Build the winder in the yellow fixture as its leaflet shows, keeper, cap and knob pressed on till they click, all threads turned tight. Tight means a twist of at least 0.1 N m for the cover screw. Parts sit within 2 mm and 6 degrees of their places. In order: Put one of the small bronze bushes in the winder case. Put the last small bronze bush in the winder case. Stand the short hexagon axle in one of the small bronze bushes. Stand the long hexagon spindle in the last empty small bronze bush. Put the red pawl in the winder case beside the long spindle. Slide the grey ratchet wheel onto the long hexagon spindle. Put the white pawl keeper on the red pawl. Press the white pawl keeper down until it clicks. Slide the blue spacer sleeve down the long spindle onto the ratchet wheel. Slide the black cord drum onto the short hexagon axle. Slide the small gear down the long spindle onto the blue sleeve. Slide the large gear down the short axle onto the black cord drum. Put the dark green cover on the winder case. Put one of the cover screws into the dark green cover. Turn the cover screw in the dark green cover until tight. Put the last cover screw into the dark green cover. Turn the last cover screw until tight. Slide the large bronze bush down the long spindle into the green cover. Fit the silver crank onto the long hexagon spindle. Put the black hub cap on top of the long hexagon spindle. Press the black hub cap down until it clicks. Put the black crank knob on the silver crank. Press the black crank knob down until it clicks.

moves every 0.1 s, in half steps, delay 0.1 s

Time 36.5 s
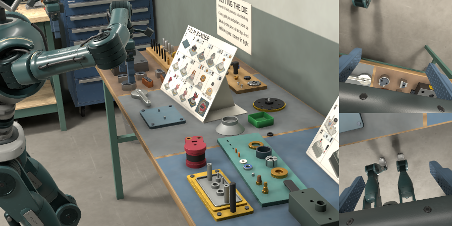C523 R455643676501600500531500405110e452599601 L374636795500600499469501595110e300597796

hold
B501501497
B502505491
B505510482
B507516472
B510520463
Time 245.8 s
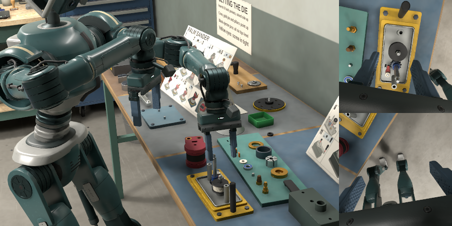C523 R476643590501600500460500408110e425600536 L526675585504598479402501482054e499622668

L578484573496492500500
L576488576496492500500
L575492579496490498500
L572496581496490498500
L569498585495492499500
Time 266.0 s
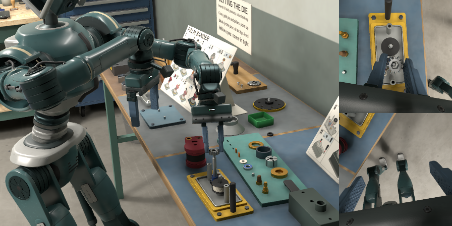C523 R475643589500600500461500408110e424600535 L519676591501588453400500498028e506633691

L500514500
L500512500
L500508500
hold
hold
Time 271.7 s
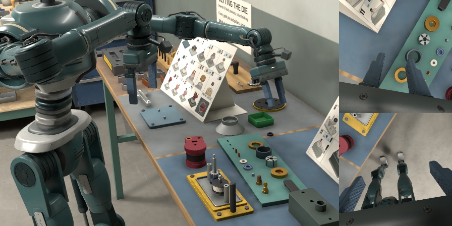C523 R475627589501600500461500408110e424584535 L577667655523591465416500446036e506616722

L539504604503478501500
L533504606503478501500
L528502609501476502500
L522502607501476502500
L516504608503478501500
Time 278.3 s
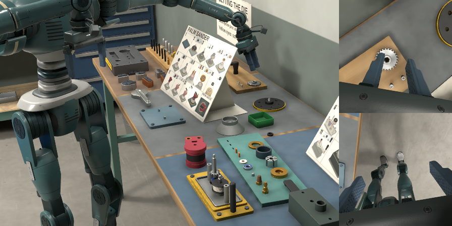C523 R429627647500600499431500428110e362584614 L577686796528594483450499413036e493606818

L501516513
L501510511502498499500
L500508509502500499500
L500504504502500499500
hold
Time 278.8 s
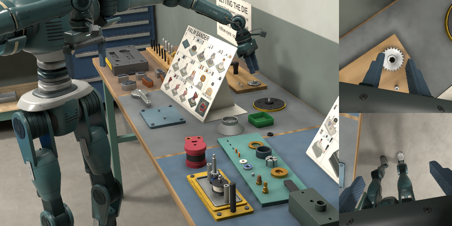C523 R429627647500600499431500428110e362584614 L577689798530594484451501413036e493605817

hold
L500514500
L501528502
L501540502
L503544501
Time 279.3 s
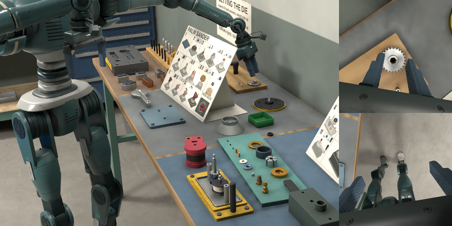C523 R429627647500600499431500428110e362584614 L577695798530594484451501413036e495607815

L502538499499500498500
L500524500e508504486
L500512500e504498491
hold
hold
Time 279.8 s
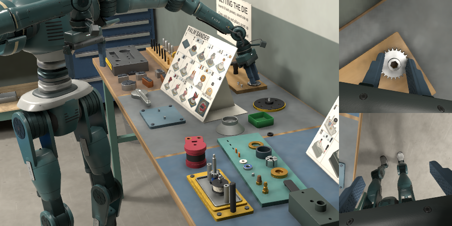C523 R429627647500600499431500428110e362584614 L577700798530594484451501413036e497609812

L500500500500500500463
hold
hold
hold
hold
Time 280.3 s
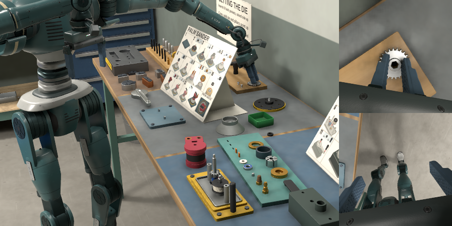C523 R429627647500600499431500428110e362584614 L577701798530594484451501413021e497609812

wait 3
L500482500
L500458500
L500434500
L498418501
L500410500
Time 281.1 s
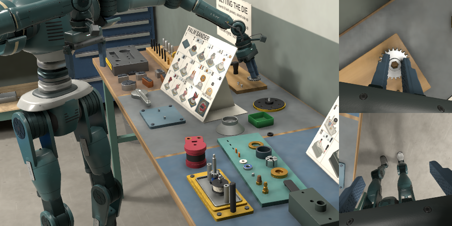C523 R429627647500600499431500428110e362584614 L577690798530594484451501413021e493604818

L500410500
L500412500
L500416500
L501432497
L500454500
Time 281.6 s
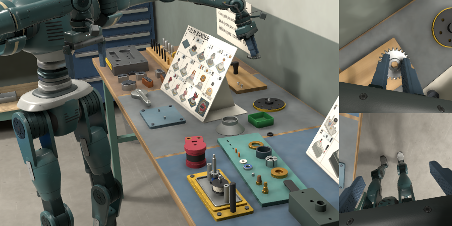C523 R429627647500600499431500428110e362584614 L577668798531594484451501413021e488602824

L500476500
L500492500
hold
hold
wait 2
L501500497
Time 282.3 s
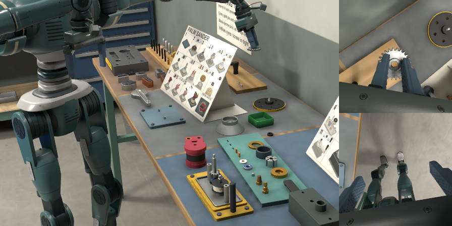C523 R429627647500600499431500428110e362584614 L578662798531594484451501413021e488601824

hold
hold
hold
B501499500
B503497501
B505495501
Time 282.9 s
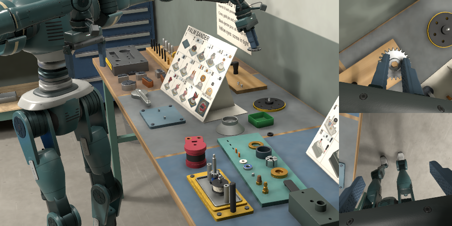C523 R429627647500600499431500428110e362584614 L578662798531594484451501413021e488601824

B508492502
B511490502
B514487503
B516485503
B519482504
